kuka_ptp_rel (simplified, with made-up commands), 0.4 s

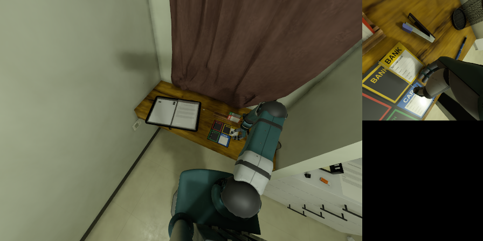R joints 24 72 77 43 84, 541 -178 831, 4 64 -77, -37 -71 -61, 25, tips 15 27 125, 21 68 126, 4 66 125. Torso joints 794. Base. Camera 11 183 1734, 56 8 -82, 14 -99 0

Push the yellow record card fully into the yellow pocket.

PTP_REL {A1 3.06, A2 5.71, A3 -14.48, A4 8.75, A5 -3.15}
GRIP(23.7)
SET_index({index_x -0.1, index_y -1.3, index_z 0.4})
